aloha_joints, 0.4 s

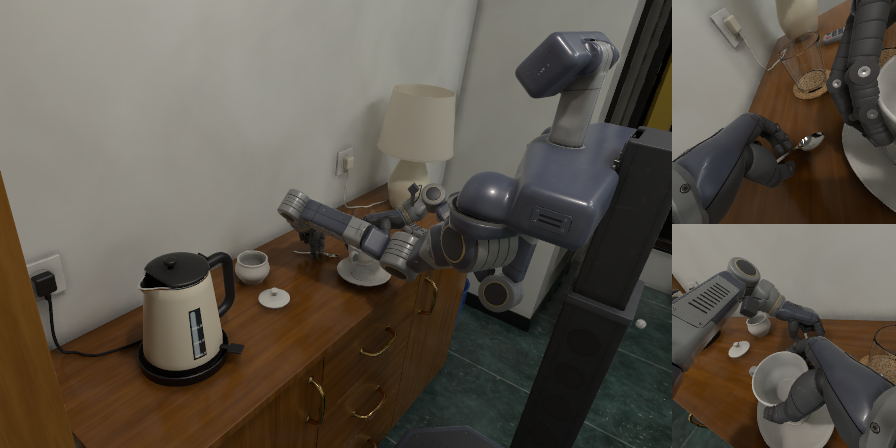R joints -74 19 78 114 30 -85 8, 435 -2 890, -9 76 -65, 99 11 -1, 77, tips 15 1 125, 21 93 125, 4 93 126, -12 90 122, -28 91 109. L joints -31 55 51 55 0 -88 -68, 590 2 815, -9 -10 -99, -45 89 -5, 16, tips 15 -31 124, 24 -63 125, 6 -62 125, -10 -40 66, -21 -39 59. Torso joints 529. Camera -128 932 1529, 51 -72 -47, -79 -61 8
[-0.543, 0.966, 0.885, 0.963, -0.002, -1.544, -1.185, 0.17, 0.015, -0.031, 0.124, 0.024, -0.063, 0.125, 0.006, -0.062, 0.125, -0.010, -0.040, 0.066, -0.021, -0.039, 0.059, -1.290, 0.339, 1.368, 1.988, 0.524, -1.482, 0.142, 0.80, 0.015, 0.001, 0.125, 0.021, 0.093, 0.125, 0.004, 0.093, 0.126, -0.012, 0.090, 0.122, -0.028, 0.091, 0.109, 0.529]

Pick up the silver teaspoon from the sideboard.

[-0.555, 0.977, 0.913, 0.964, -0.035, -1.542, -1.196, 0.03, 0.015, -0.037, 0.124, 0.024, -0.054, 0.125, 0.006, -0.054, 0.125, -0.010, -0.040, 0.066, -0.021, -0.039, 0.059, -1.287, 0.341, 1.365, 1.989, 0.522, -1.485, 0.143, 0.64, 0.017, 0.014, 0.125, 0.021, 0.081, 0.126, 0.004, 0.092, 0.126, -0.012, 0.090, 0.122, -0.028, 0.092, 0.108, 0.528]
